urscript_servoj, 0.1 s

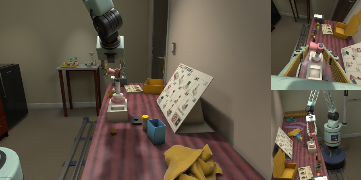R joints 54 15 135 90 33 46, 550 -399 231, 68 -2 -73, -2 -100 1, 64. Torso joints 21. Base. Camera -388 -441 423, 95 -8 -29, -8 -100 0
servoj([0.9372, 0.2659, 2.3560, 1.5750, 0.5716, 0.8015])
rq_move(162)
set_torso([0.021])
set_base([0.000, 0.000, 0.0000])

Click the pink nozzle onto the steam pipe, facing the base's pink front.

servoj([0.9510, 0.2780, 2.3727, 1.6410, 0.6040, 0.7237])
rq_move(176)
